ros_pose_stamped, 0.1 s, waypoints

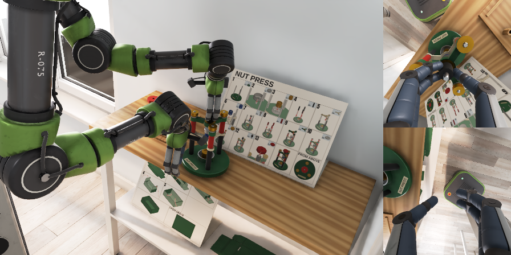R 372 -107 129, 0 0 -100, -74 -67 0, 35, tips 0 -26 145, 12 25 146, -12 25 146. L 555 -7 202, -1 -1 -100, 50 86 -1, 16, tips 0 18 145, 12 -16 147, -12 -16 146. Base. Camera -32 -770 770, 47 69 -55, 85 -52 7
right_pose: {position: {x: 0.3717, y: -0.1072, z: 0.1286}, orientation: {x: 0.914, y: -0.407, z: -0.002, w: 0.000}}
right_gripper: {position: 0.0347}
right_thumb: {thumb_x: 0.0000, thumb_y: -0.0264, thumb_z: 0.1448}
right_index: {index_x: 0.0115, index_y: 0.0255, index_z: 0.1462}
right_middle: {middle_x: -0.0115, middle_y: 0.0254, middle_z: 0.1465}
left_pose: {position: {x: 0.5548, y: -0.0069, z: 0.2017}, orientation: {x: -0.260, y: -0.966, z: 0.004, w: 0.003}}
left_gripper: {position: 0.0164}
left_thumb: {thumb_x: 0.0000, thumb_y: 0.0175, thumb_z: 0.1447}
left_index: {index_x: 0.0115, index_y: -0.0163, index_z: 0.1465}
left_middle: {middle_x: -0.0115, middle_y: -0.0156, middle_z: 0.1462}
base: {forward: 0.0000, left: 0.0000, turn_left: 0.000}

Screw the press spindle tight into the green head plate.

right_pose: {position: {x: 0.3715, y: -0.1073, z: 0.1291}, orientation: {x: 0.916, y: -0.402, z: 0.001, w: -0.001}}
right_gripper: {position: 0.0350}
right_thumb: {thumb_x: 0.0000, thumb_y: -0.0272, thumb_z: 0.1447}
right_index: {index_x: 0.0115, index_y: 0.0261, index_z: 0.1463}
right_middle: {middle_x: -0.0115, middle_y: 0.0249, middle_z: 0.1464}
left_pose: {position: {x: 0.5544, y: -0.0065, z: 0.2023}, orientation: {x: -0.583, y: -0.813, z: 0.000, w: 0.001}}
left_gripper: {position: 0.0021}
left_thumb: {thumb_x: 0.0000, thumb_y: 0.0027, thumb_z: 0.1389}
left_index: {index_x: 0.0115, index_y: -0.0040, index_z: 0.1417}
left_middle: {middle_x: -0.0115, middle_y: -0.0050, middle_z: 0.1419}
base: {forward: 0.0000, left: -0.0001, turn_left: 0.000}
